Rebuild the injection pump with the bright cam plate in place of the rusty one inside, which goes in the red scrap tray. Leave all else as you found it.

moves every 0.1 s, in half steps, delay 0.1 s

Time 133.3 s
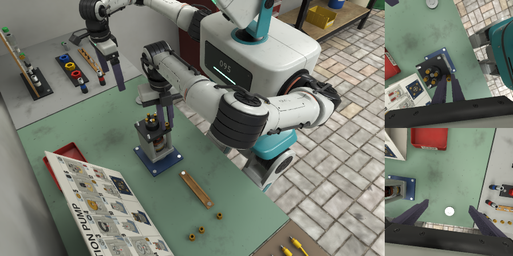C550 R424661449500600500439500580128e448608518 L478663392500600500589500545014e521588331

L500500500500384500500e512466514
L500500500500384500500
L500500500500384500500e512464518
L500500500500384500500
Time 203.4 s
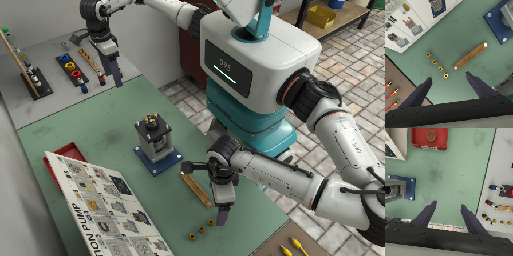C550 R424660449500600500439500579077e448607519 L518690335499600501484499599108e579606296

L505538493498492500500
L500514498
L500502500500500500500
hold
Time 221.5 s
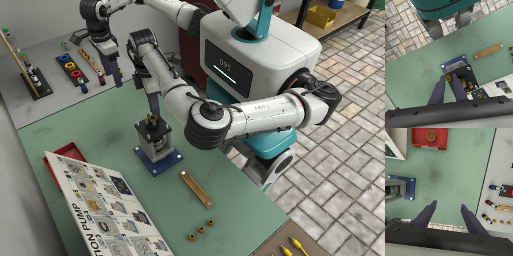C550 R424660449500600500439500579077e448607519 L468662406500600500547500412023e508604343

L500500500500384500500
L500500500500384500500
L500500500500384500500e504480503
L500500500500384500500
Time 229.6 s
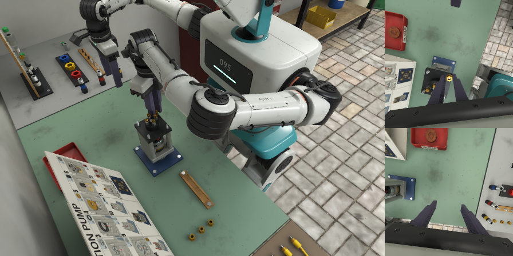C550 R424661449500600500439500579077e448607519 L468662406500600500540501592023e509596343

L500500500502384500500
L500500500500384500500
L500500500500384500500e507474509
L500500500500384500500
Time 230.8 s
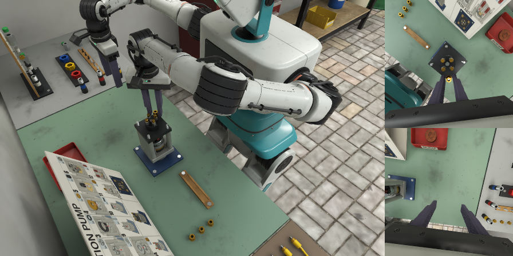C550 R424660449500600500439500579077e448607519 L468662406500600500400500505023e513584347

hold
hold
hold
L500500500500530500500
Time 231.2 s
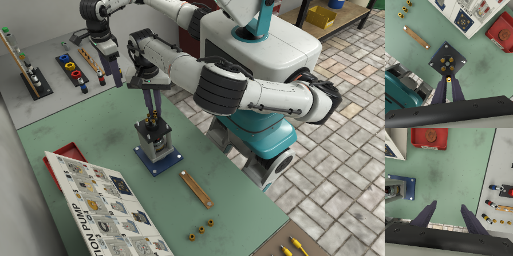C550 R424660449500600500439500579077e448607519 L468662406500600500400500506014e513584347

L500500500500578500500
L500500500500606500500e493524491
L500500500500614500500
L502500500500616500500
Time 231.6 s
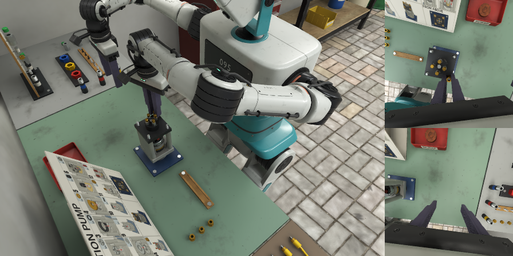C550 R424661449500600500439500579077e448607519 L467662406500600500420500560014e512587346

L502500498500616500500e493522493
L502500498500616500500
L502500498500616500500
L503500496500616500500e495520495
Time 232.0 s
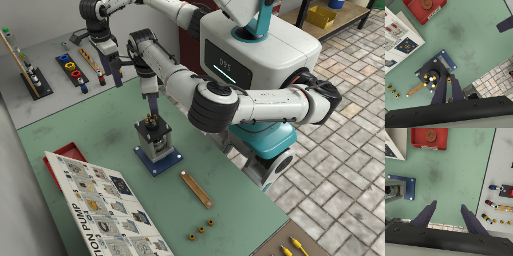C550 R424660449500600500439500579077e448607519 L467662406500600500495500600014e510593344

L503500496498616500500
L503500494498616500500
L503500494498616500500e496516497
L503500492498616500500
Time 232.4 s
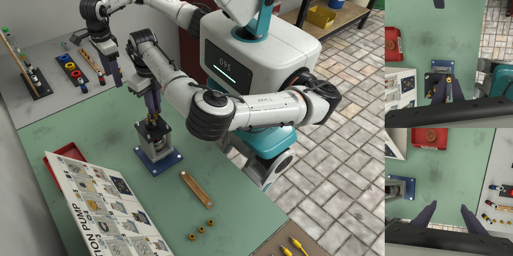C550 R424661449500600500439500579077e448607519 L467662407500600501573500568014e509598343

L501500492498616500500
L501500492498616500500e498512498
L501500492498616502500e498508500
L499500492498616502500e498512498
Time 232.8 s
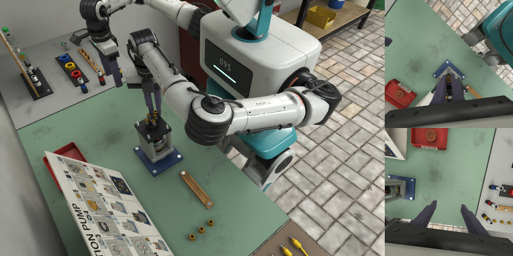C550 R424661449500600500439500579077e448607519 L468662407500600501599500487014e508601343

L499500492498616502500e498512498
L497500492500616502500e498510498
L497500492500616502500e498510498
L497500494498616502500e498510500
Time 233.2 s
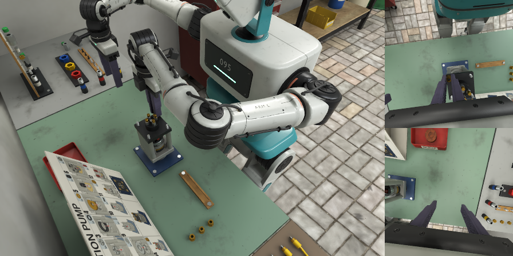C550 R424660449500600500439500579077e448607519 L468663407500600501554500416014e508604343

L495500493498616502500
L495500495500616502500
L495500495500614502500
L497500496500584502500e500498500
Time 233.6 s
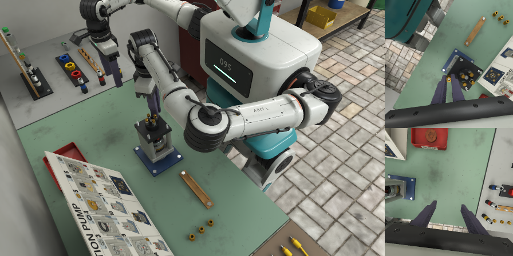C550 R424660449500600500439500579077e448607519 L468663406501600500470500405014e507607343

L496500497500538502500
hold
hold
L496500497500500502510
L496500497500500502509
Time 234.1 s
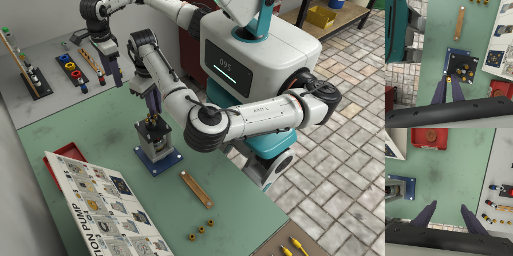C550 R424660449500600500439500579077e448607519 L468663406501600500445500417014e507607343

hold
hold
L498500500500488500500
L498500500500446500500
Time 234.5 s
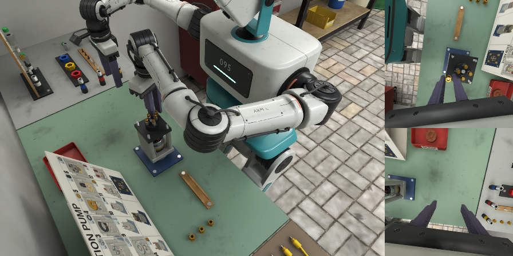C550 R424660449500600500439500579077e448607519 L468663406500600500444500417023e507607343

L500500500500404500500
L502500500500386500500
L502500500500384500500e502486500
L500500500500384500500
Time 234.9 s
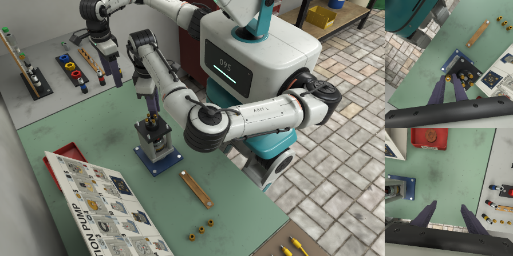C550 R424660449500600500439500579077e448607519 L468663406500600500501500400023e507607343

L498500500500384500500
L500500500500384500500e502488500
L500500500500384500500
L500500500500384500500e504482501
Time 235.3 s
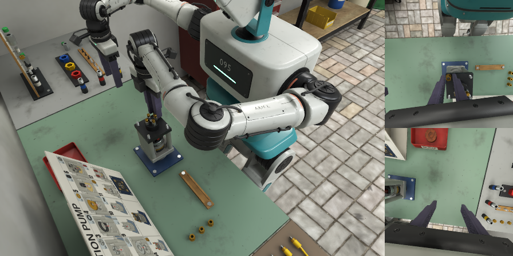C550 R424660449500600500439500579077e448607519 L468663406500600500577500436023e508604343

L500500500500384500500
L500498500500384500500
L500500500500384500500e504482501
L500500500500384498500
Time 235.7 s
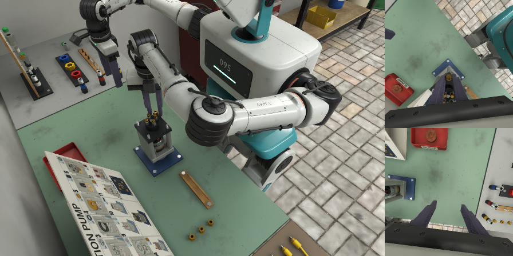C550 R424660449500600500439500579077e448607519 L468662406499600500598500518023e508601343

L500500500500384498500
L500500500500384500500e506480503
L500500500500384500500
L500500500500384500500
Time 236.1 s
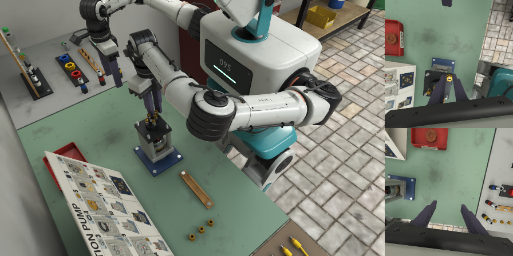C550 R424661449500600500439500579077e448607519 L468663406500600500549500587023e509597343

L500500500500384500500e505476505
L500500500500384500500
L500500500500384500500
L502500500500384500500e507478505
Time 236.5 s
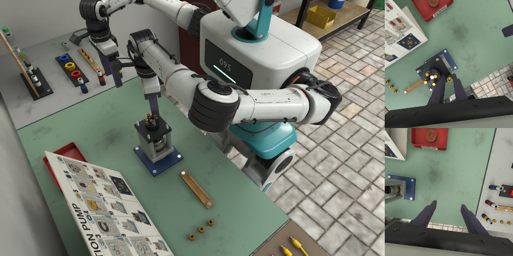C550 R424660449500600500439500579077e448607519 L468663406500600500465500594023e510592344

L500498500500384500500
L500500500502384500500e511468509
L500500500502394500500
L500500500500436500500
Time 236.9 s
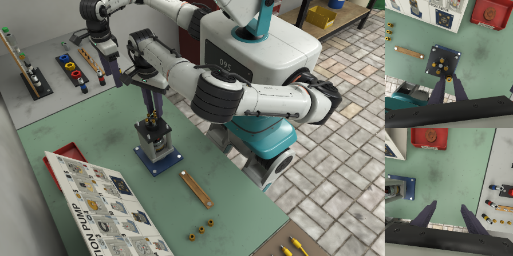C550 R424661449500600500439500579077e448607519 L468663406500600500406500534023e512586346

L500500500
hold
hold
L500500500500500500477
hold
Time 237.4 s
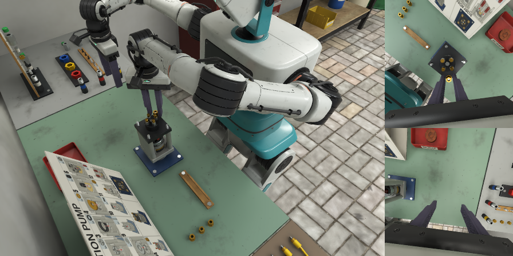C550 R424660449500600500439500579077e448607519 L468663406500600500400500506023e513584347

hold
hold
hold
hold
L500500500500512500500
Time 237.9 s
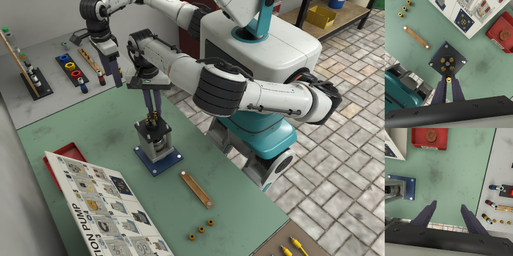C550 R424660449500600500439500579077e448607519 L468663406500600500400500506014e513584347

L500500500500556500500
L500500500500598500500
L500500500500616500500e493524489
L502500500500618500500
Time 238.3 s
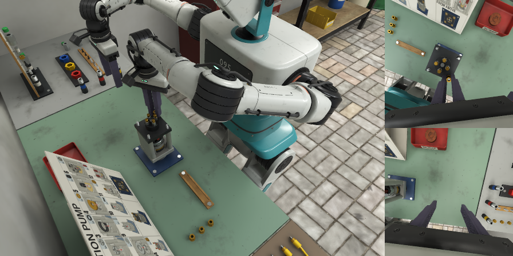C550 R424661449500600500439500579077e448607519 L468663406500600500410500543014e512588346

L502500500500618500500
L502500498500620500500e495524491
L502500498500620500500
L504500497500620500500
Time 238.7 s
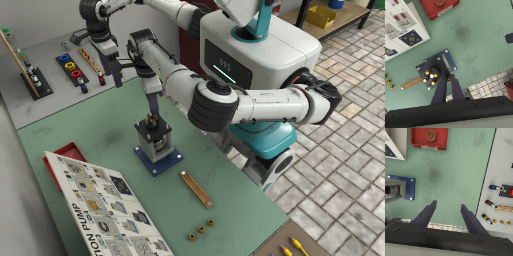C550 R424661449500600500439500579077e448607519 L467663406500600500477500597014e510593344

L504500497500620500500e495518495
L505500495498620498500
L503500494498620500500
L503500492498618500500e496516499
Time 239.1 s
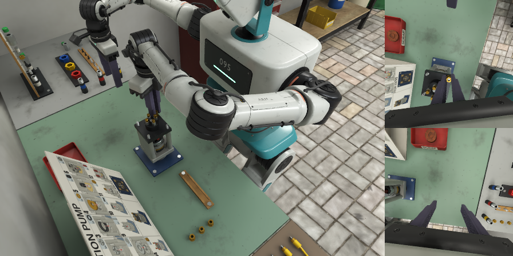C550 R424660449500600500439500579077e448607519 L467663407499600501562500578014e509598343

L503500492498618500500e498512498
L501500492498620500500e498512498
L501500492498620502500e496516499
L499500492498618502500e496514501
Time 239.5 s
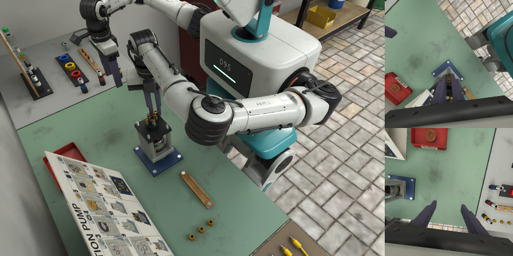C550 R424660449500600500439500579077e448607519 L468663407500600501600500500014e508601343

L499500492498618502500e498510500
L497500492498620502500e498510500
L497500492498620502500e498510500
L497500494500618502500e498510500
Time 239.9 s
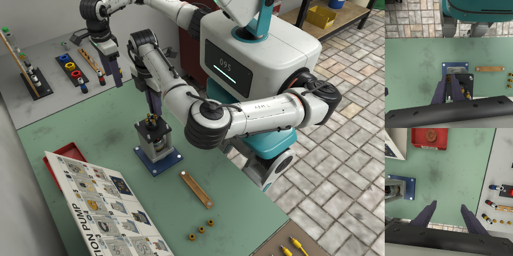C550 R424660449500600500439500579077e448607519 L468663407501600501562500422014e507605343

L495500493500618502500
L495500495500610502500
L499500496498568502500
L501500496
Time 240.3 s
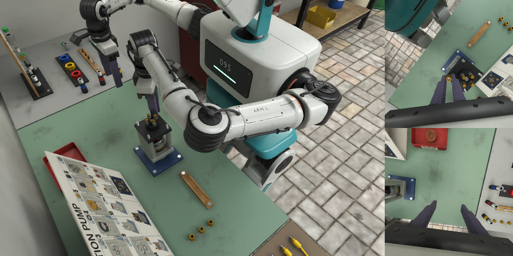C550 R424661449500600500439500579077e448607519 L468663406500600501482501402016e507607343

hold
L501500496500502500500
hold
hold
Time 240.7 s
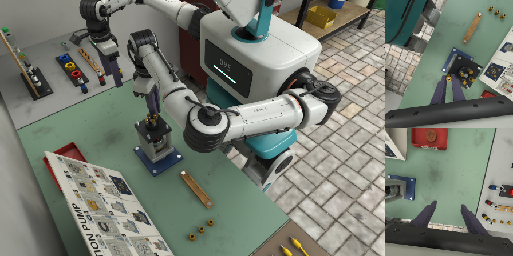C550 R424660449500600500439500579077e448607519 L468663406500600500472500404016e507608343

L500500500500500500500
hold
hold
hold
L500500498500500500510
L500500498500500500508
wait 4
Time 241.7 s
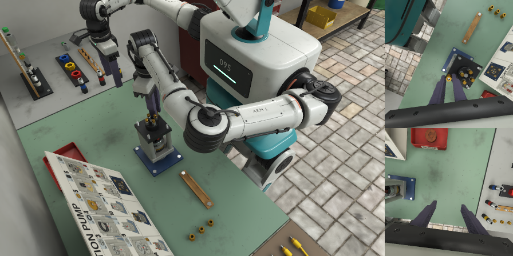C550 R424660449500600500439500579077e448607519 L468663406500600500472500404024e507608343

L500498502
L500476500500496500500
L501448496500488500500e507448505
L503414494498460500500e515424506
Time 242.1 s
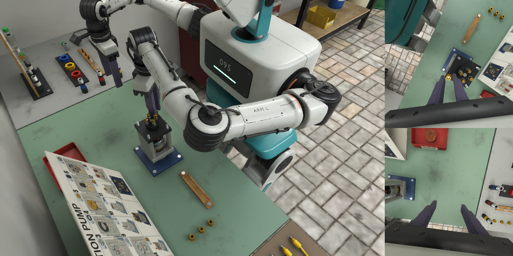C550 R424661449500600500439500579077e448607519 L468659406500600501474501403024e507607343

L503388490500432500500e525402511
L507378481500418500500e535402507
L510380467500416500500e544406502
L519398450500418500500e552418487
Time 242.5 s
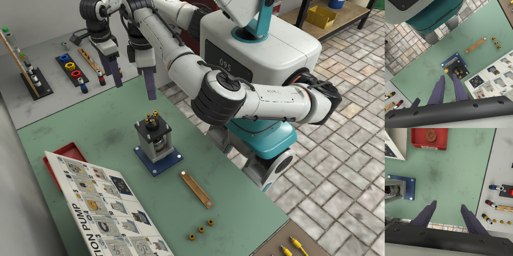C550 R424661449500600500439500579077e448607519 L469635403500600500524500403024e512587345

L525420431500422500500e557440467
L530458409500422498500e558468443
L534492395500420498500e562488423
L537526390500418500500e565504416
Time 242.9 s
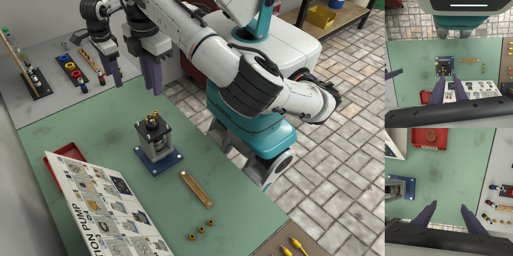C550 R424660449500600500439500579077e448607519 L474621386500600500575500434024e525574337

L538548392500416500500e569514418
L536564396500414498500e566520426
L533574401500414498500e565524434
L532582407498416498500e562528444
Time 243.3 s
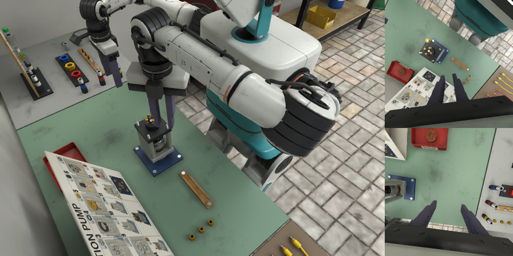C550 R424660449500600500439500579077e448607519 L482632363499600501600501492024e540576319

L530586411498416498500e555538447
L527588415500414500500e553544450
L529592417500414500500e554542459
L528596421498414500500
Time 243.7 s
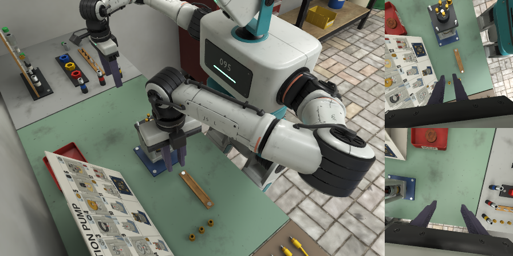C550 R424660449500600500439500579077e448607519 L489652344500600501585500553024e553585307

L526598425498414500500
L523600428500414500500
L523604430500414500500e533540480
L520606438500416500500e524536485
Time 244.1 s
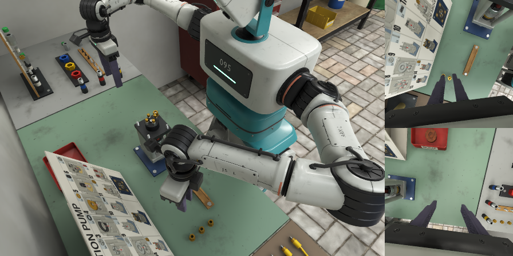C550 R424660449500600500439500579077e448607519 L495674328500600500535500594024e563594300

L517606448500420500500e514540488
L513592465498438500500e505534491
L507570481498460500500
L501536494500482500500
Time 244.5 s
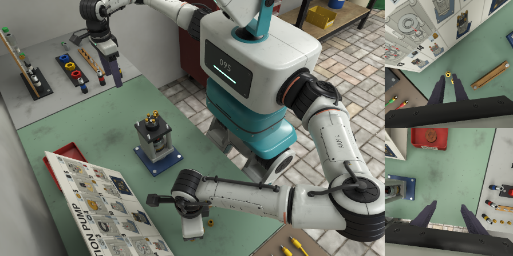C550 R424660449500600500439500579077e448607519 L498695318500600500483500599024e567603298

L500512500
hold
hold
L500508500500500500503
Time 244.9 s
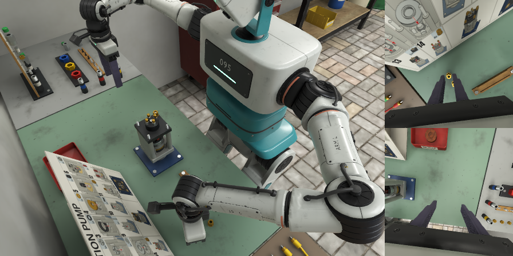C550 R424660449500600500439500579077e448607519 L498698318500600500479500598024e566605297

L502516500
L502522500
L500522500
L498520500
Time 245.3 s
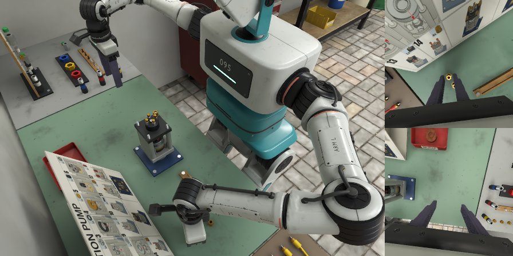C550 R424660449500600500439500579077e448607519 L499702318500600500479500598027e565606297

L500514500
L500508500
hold
hold
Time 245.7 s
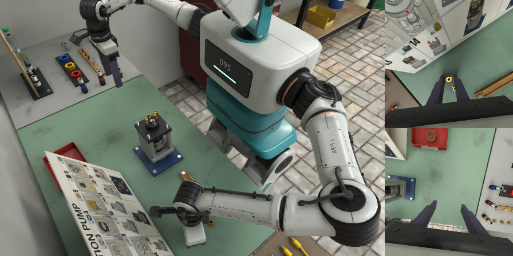C550 R424660449500600500439500579077e448607519 L499704318500600500479500598027e565608297

hold
L500500500500500500473
hold
hold
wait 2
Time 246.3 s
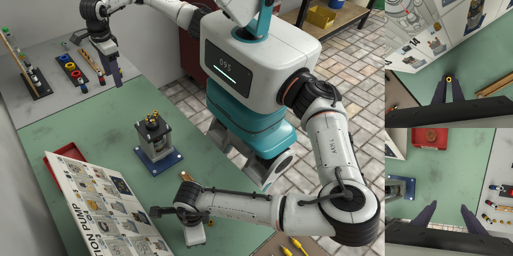C550 R424660449500600500439500579077e448607519 L499704318500600500479500598014e565608297

hold
L500486502500496500500
L497464504500492500500
L489440519500478500500e497470506
L478422542500460500500e482456512
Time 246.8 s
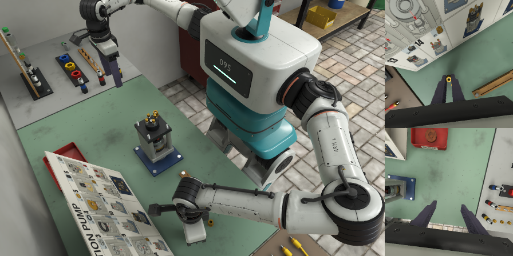C550 R424660449500600500439500579077e448607519 L498699318500600500474500596014e565606297

L468412562498450500500e465452518
L462414574500444500500e452448526
L459420581502442500500
L455426585502442500500
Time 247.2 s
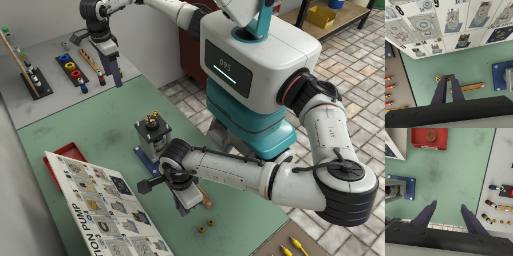C550 R424661449500600500439500579077e448607519 L491681332500600499439500579014e559596301

L452430587500444498500
L452432591500444500500
L452436593502442502500e440450561
L452440593502442502500e443450567
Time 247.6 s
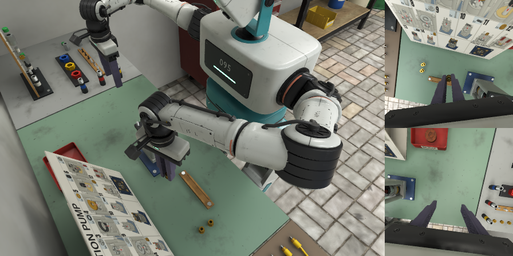C550 R424660449500600500439500579077e448607519 L480665351500600499412501547014e544586311

L449446594502442500500e440458573
L449452598502442500500e441466581
L452468593500448500500e447476578
L460488575500458502500e457488565
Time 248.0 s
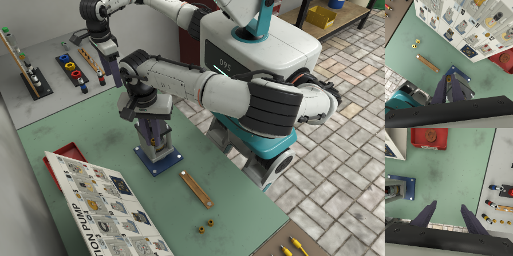C550 R424661449500600500439500579077e448607519 L469654372501600500400501506014e531576327

L471510551502470502500e470498543
L487530524502480502500
L495530507
L500516502500498500500
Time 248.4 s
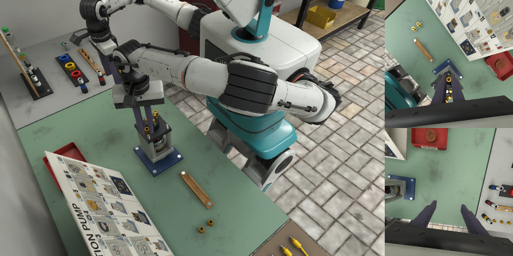C550 R424660449500600500439500579077e448607519 L464657382500600500401500485014e524575338

hold
hold
hold
L500502498
L501502496
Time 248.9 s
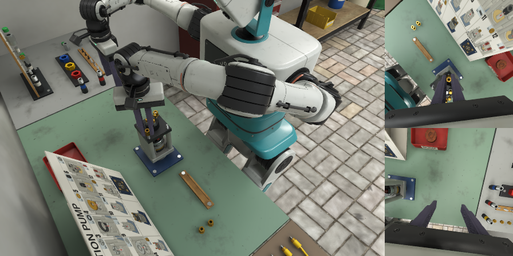C550 R424660449500600500439500579077e448607519 L464658382500600500401500485014e523576338

L501504496
L500508498
L500512500
L500512500
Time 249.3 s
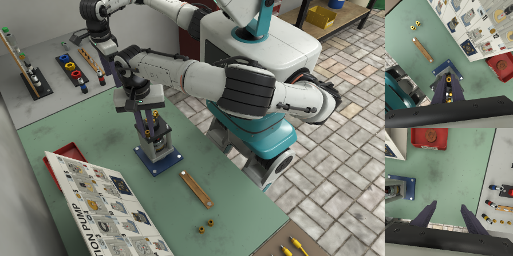C550 R424660449500600500439500579077e448607519 L465660381500600500401500485014e523576337

L500510500
L500512500
L500510500
hold
